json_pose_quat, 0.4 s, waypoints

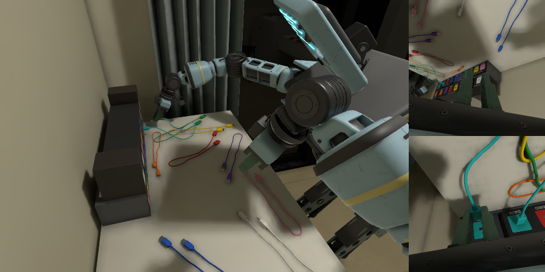R 654 -579 826, 49 0 -87, 0 100 0, 16. L 488 159 1092, 30 -41 -86, 80 60 -1, 14. Base. Camera 668 521 1433, -19 -81 -56, -97 25 -2
{"right": {"position": [0.654, -0.579, 0.826], "rotation": [0.255, -0.002, 0.967, -0.002], "gripper": 0.016}, "left": {"position": [0.488, 0.159, 1.092], "rotation": [0.232, 0.433, 0.863, -0.120], "gripper": 0.014}, "base": [0.000, 0.000, 0.000]}

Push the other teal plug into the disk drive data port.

{"right": {"position": [0.660, -0.578, 0.826], "rotation": [0.255, -0.004, 0.967, -0.001], "gripper": 0.007}, "left": {"position": [0.489, 0.159, 1.092], "rotation": [0.231, 0.433, 0.863, -0.120]}, "base": [0.000, 0.000, 0.001]}
